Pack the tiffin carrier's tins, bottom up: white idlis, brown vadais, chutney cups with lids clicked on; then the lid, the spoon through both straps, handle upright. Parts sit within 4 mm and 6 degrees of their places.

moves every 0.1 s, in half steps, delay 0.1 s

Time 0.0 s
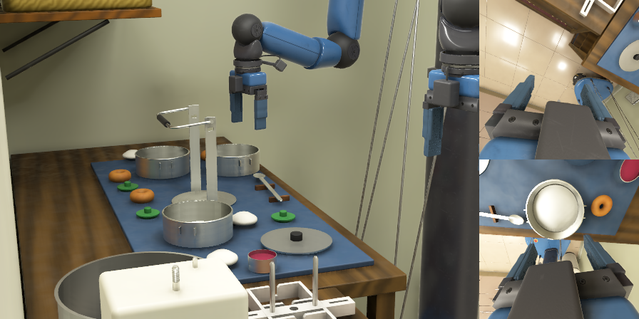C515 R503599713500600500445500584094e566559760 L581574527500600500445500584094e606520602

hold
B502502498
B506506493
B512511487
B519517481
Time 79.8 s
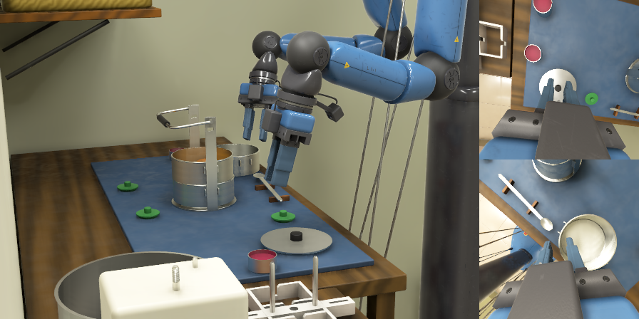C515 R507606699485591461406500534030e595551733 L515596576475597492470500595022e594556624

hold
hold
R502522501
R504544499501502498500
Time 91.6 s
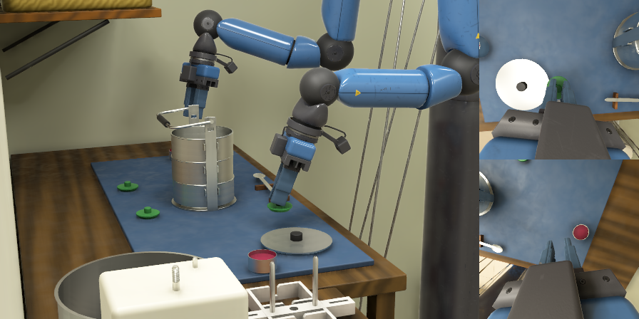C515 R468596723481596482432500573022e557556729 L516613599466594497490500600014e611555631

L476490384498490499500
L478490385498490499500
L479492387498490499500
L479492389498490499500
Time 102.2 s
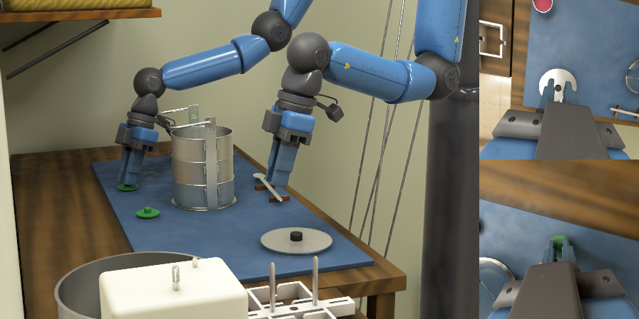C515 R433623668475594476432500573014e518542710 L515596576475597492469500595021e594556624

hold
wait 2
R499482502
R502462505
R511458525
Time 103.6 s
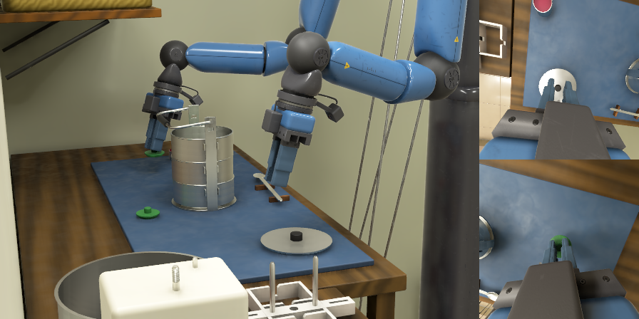C515 R446611704475594476432500573014e539553725 L515596576475597492469500595021e594556624

R538494600
R537496597
R532498591
R522508565
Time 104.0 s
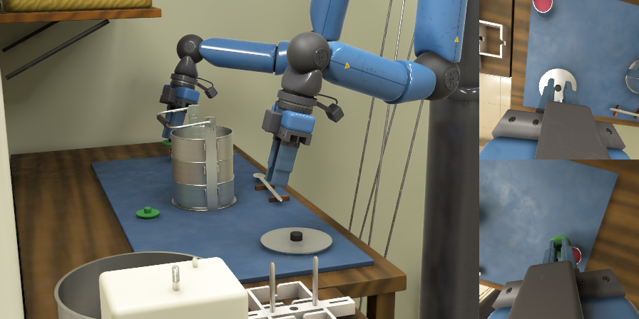C515 R454610726475594476432501573014e548555730 L515596576475597492469500595021e594556624

R513516536
R505514516
hold
hold
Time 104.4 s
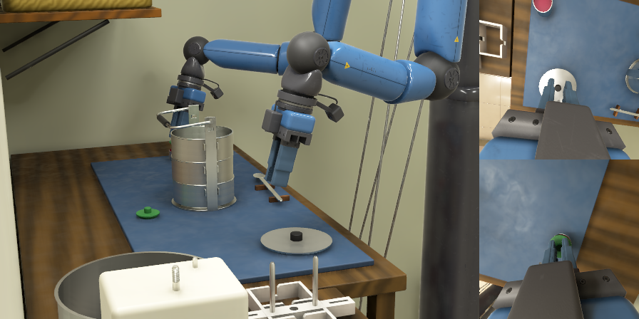C515 R457612734475594476432500573014e550555732 L515596576475597492469500595021e594556624

hold
R500512500
R499524502
R499524502
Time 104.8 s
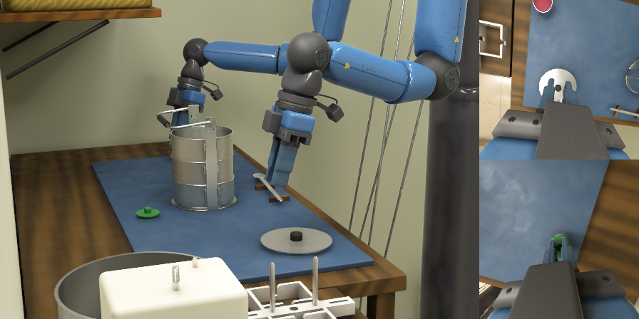C515 R457614734475594476432500573014e550555732 L515596576475597492469500595021e594556624

R500520500
R500518500
R501516498
R503524499
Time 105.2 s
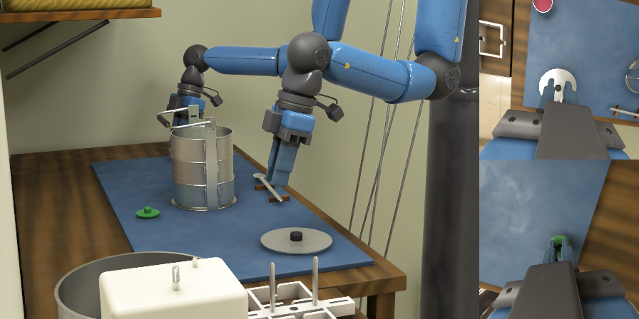C515 R456617734475594476432500573014e549555732 L515596576475597492469500595021e594556624

R501530498
hold
R501530498499500497500
hold
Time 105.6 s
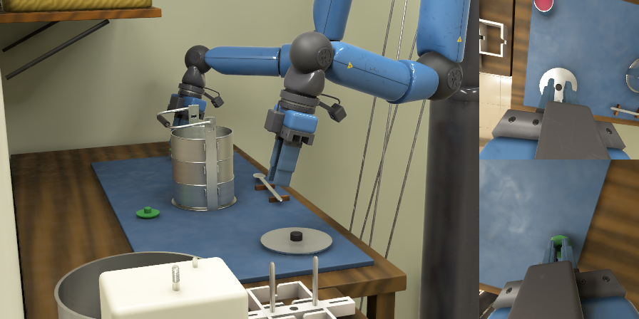C515 R457618734473593476432499573014e549555732 L516596576475597492469500595021e594556624

hold
R503530499
hold
R503528499
R503512499
R503490499
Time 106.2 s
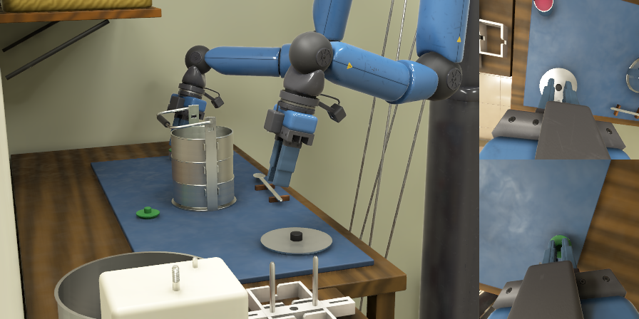C515 R456618734473593476432499573014e549555732 L516596576475597492469500595021e594556624

R505458491
R510428478
R524426453500498500500
R535434429500496500500
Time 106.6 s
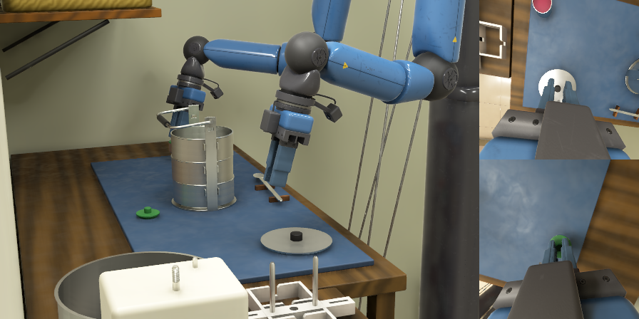C515 R457609732475594476432500573014e551555731 L514596576476597492469500595021e594556624

R539444416
R538452414498496499500
R534454412498496499500
R534454412500496500500
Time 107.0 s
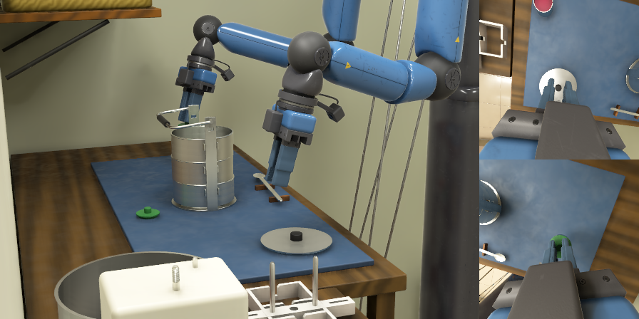C515 R466596714475594476430500572014e559556729 L515596576475597492469500595021e594556624

R536454413500496500500
R539454412498496499500
R541456411498496499500
R542458409496496499500
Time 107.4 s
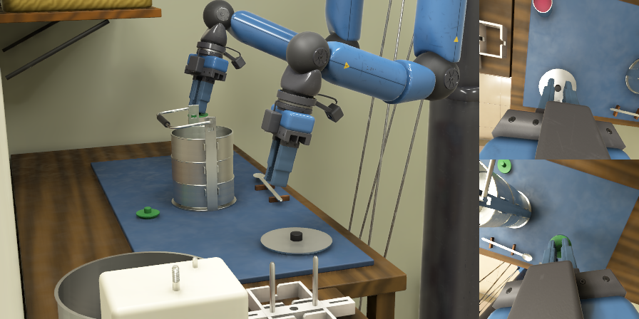C515 R474586695476594476428500570014e561556728 L515596576475597492469500595021e594556624

R540462408497494497500
R539466405497494497500
R531470403497496497500
R520474403497496497500
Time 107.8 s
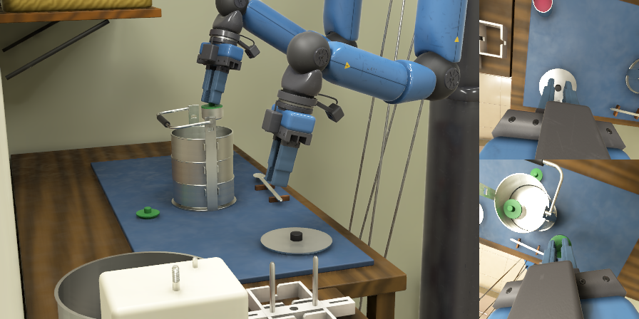C515 R483577675478594474426501567014e559556726 L515596576475597492469500595021e594556624

R498482413500498500500
R476492428501502503500
R469508455501502503500
R473520480501502503500
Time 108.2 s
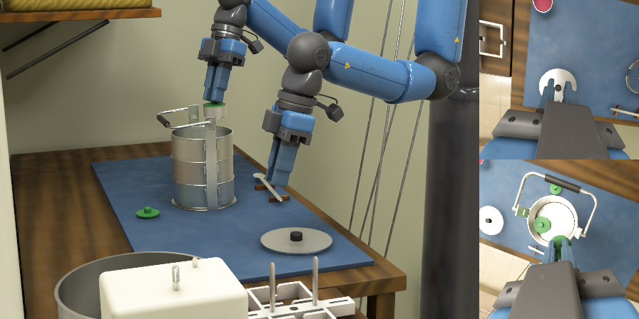C515 R483574656478594474426501567014e550555717 L515596576475597492469500595021e594556624

R485514495
hold
hold
hold
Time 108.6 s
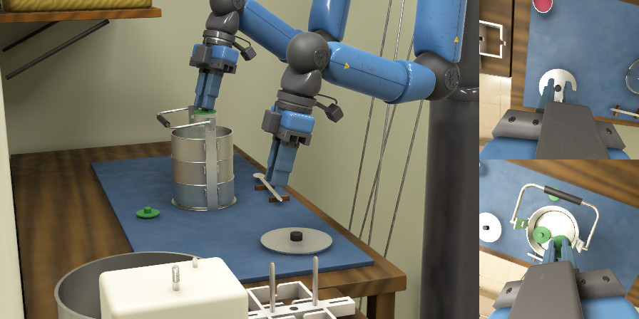C515 R479576653477594474426500568014e549554715 L515596576475597492469500595021e594556624

hold
R501520498
R501540498
R500550500
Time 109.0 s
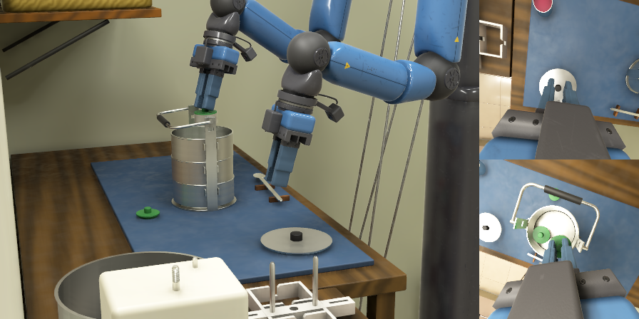C515 R480578653477594474426500568014e549554716 L515596576475597492469500595021e594556624

R499550502
R501540503
R502526501499500502510
R501512498499498502507
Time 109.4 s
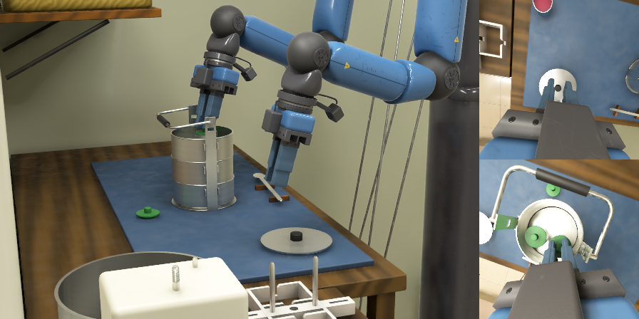C515 R479589653477594474426500568014e552555718 L515596576475597492469500595021e594556624

R500504500
hold
hold
hold
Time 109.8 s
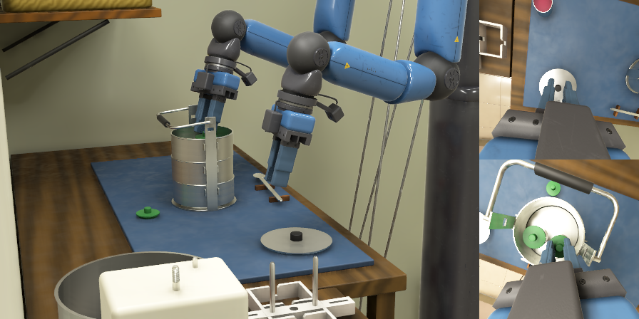C515 R479590653476594474426500567021e552555719 L515596576475597492469500595021e594556624

hold
hold
R500480500 L484508509499510504512
R504460501 L463518521498522506500
R515462512501500498500 L437528536499538510500
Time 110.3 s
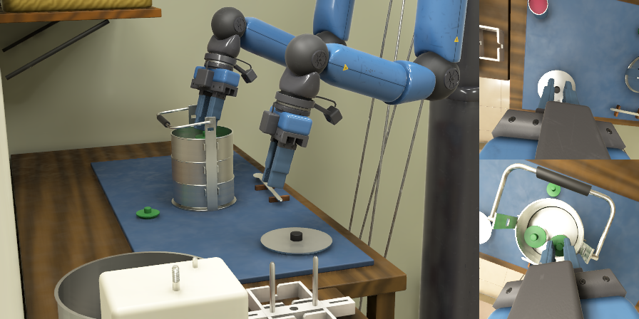C515 R480587653476594474426500567021e552555718 L512597578473596493475500597021e594556624

R524474527501498496500 L415534549499552516500
R530492559502498494500 L403534562499558516500
R526508589502498494500 L399532567500558517500
R501514608501502496500 L400540565506560521500
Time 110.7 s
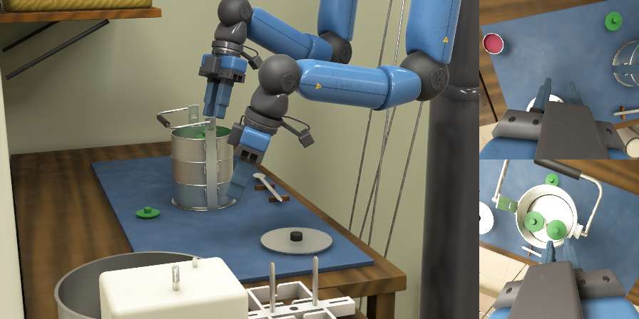C515 R485583663479594475425501566021e555556722 L493605589463593505514500599033e588556621

R473516616503506497500 L406550559507560522500
R462516610505506498500 L415554551508556520500
R463516602504506499500 L422554547511550517500
R462518605504506499500 L422538554509544511500
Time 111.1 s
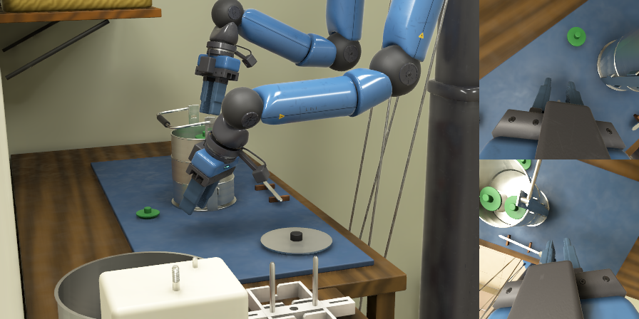C515 R480586687480595477427502569021e562556728 L473616602457586528554500584033e573552616

R463520614505506498500 L420512566504536508500
R462520618505506498500 L425486571497524501500
R462522616504506499500 L435468573494512494500
R470526593504506499500 L450472561494506494500
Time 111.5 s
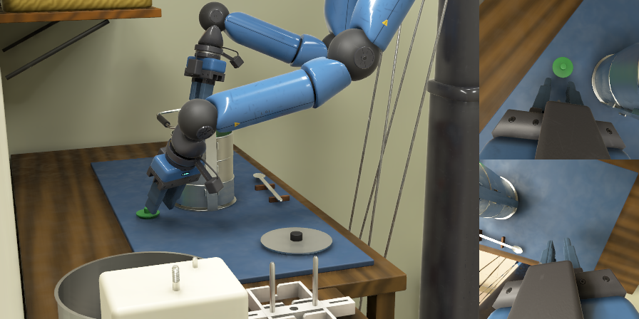C515 R472591712481596480430501572021e560556728 L456618616463584539572500569033e553544613

R481530555 L470492538495502496500
R490524524 L488504517497498497500
R496510505 L497502503
L499500497500500500500
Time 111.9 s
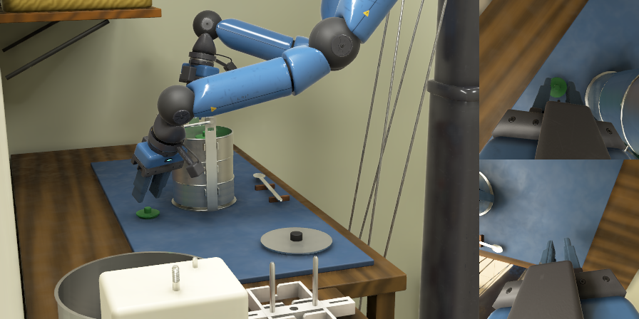C515 R468596723481596482432501573021e557556729 L450616624466587536573500568033e545539616

L501500498
hold
hold
hold
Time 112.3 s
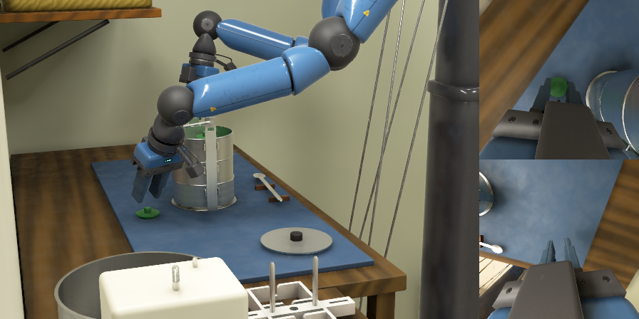C515 R468596723481597482432500573021e557556729 L450616623466587536573500568033e544538616

R499500502
hold
hold
hold
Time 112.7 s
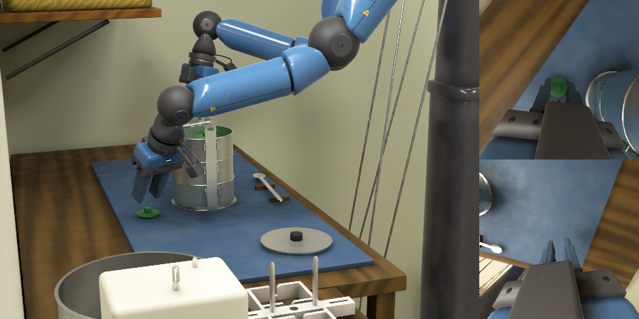C515 R468596723481597482432500573021e557556729 L450616623466587536573500568033e544538616

hold
L500510500
L500522500
L500526500
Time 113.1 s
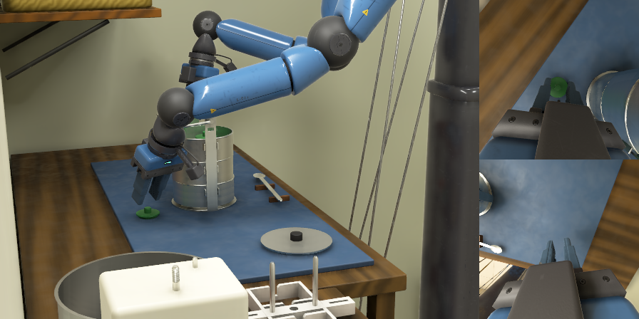C515 R468596723481597482432500573021e557556729 L450618623466587536573500568033e544538616

L500524500
L500514500
L500504500
hold
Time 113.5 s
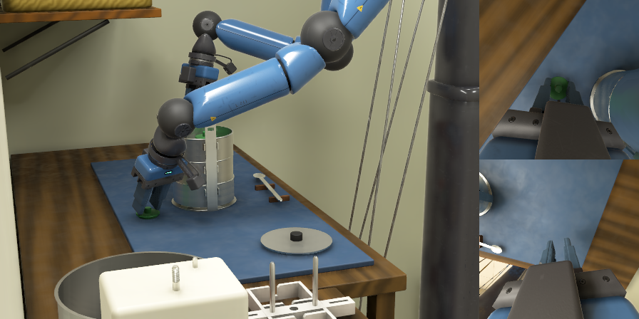C515 R468596723481597482432500573021e557556729 L450622623466587536573500568033e541536615

L502498501500500500468
hold
L500500500
hold
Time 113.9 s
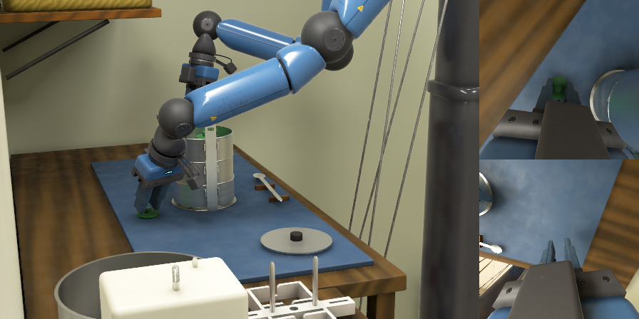C515 R468596723481597482432500573021e557556729 L450622623466587536573500568019e541536615

hold
hold
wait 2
L500482500
L501466496
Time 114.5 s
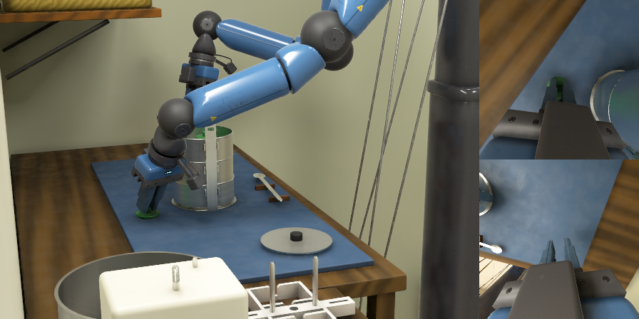C515 R468596723481597482432500573021e557556729 L450622623466587536573500568013e541536615

L506468477501498503500
L512478453503494503500
L518494428506488502500
L522506406506482502500
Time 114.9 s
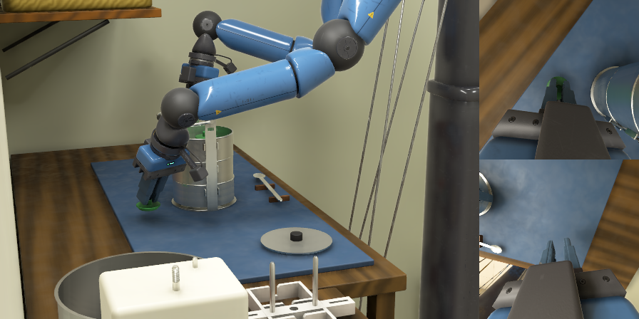C515 R468596723481597482432500573021e557556729 L452616616464586536571500571013e546540614

L527506395502474501500
L532496395498468499500
L533484397496464499500
L534478400497460497500
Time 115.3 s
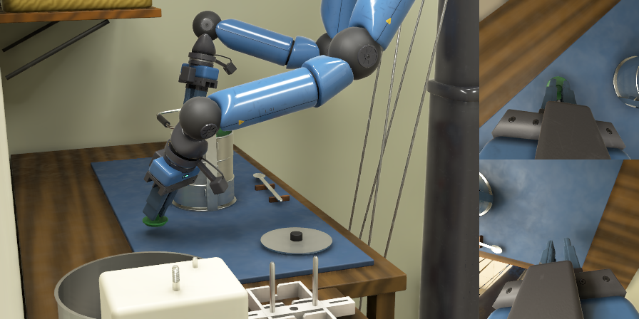C515 R468597723481597482432500573021e557556729 L458616593456585529554499584013e553543608

L537478398499460497500
L535482398498460499500
L534486395498462499500
L534488393499462497500
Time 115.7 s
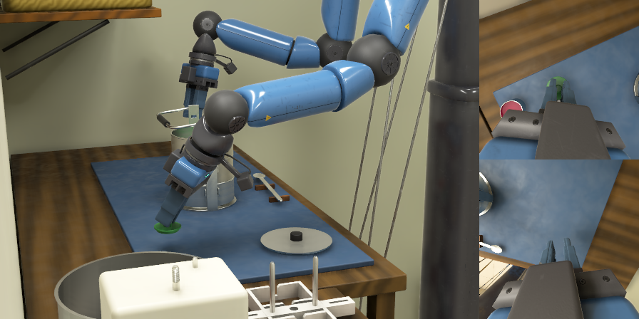C515 R468596723481596482432500573021e557556729 L466611570451586513526500597013e561546604

L535488398501464498500
L532490407498466499500
L523502434498474499500
L515512463498484499500
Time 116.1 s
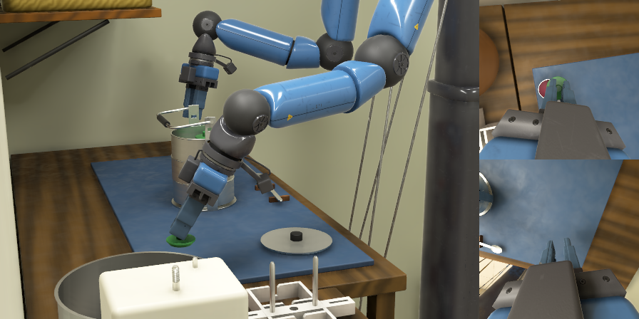C515 R468596723481597482432500573021e557556729 L474609549450587500499500600013e564546599

L508510484
hold
hold
hold
L500514500503500499500
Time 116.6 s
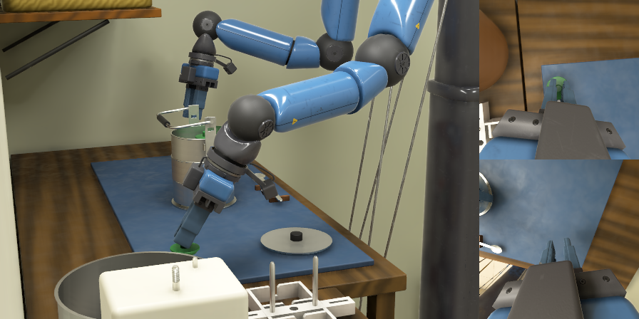C515 R468596723481597482432500573021e557556729 L475611545450587497495501600013e564545598

L500528500
L500528500
L500522500
L500518500
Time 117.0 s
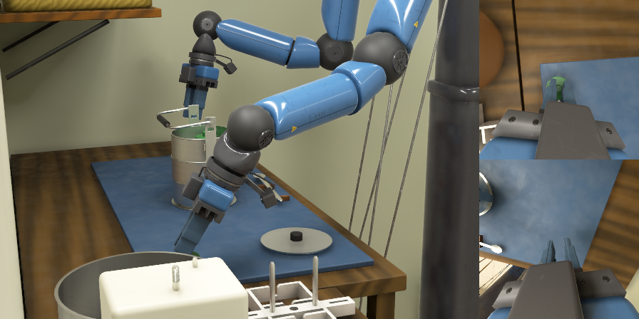C515 R468596723481597482432500573021e557556729 L475616545451587498495499600013e563544596

L502520501
L502528501
L502534501
L502536501
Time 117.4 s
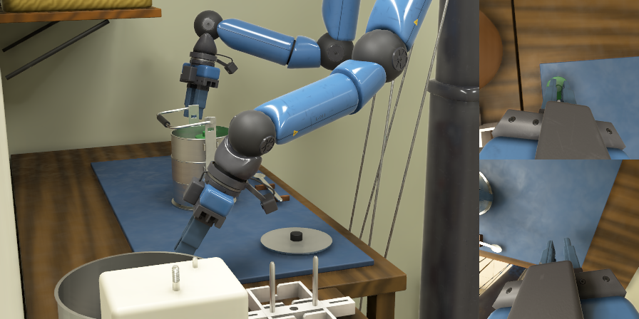C515 R468596724481596482432500573021e557556729 L475617545449586497495500600013e562543596

hold
hold
L502516501
L501494503
